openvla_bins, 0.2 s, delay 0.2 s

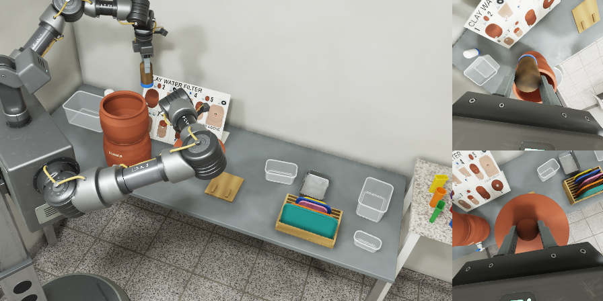R -93 -36 1621, 22 32 92, 86 39 -34, 41. L -323 -340 1869, -7 73 68, 33 66 -67, 48. Base. Camera 1523, 6 -73 -68

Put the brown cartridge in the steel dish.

128 128 128 128 128 128 73 128 128 128 128 128 128 89 151 127 118
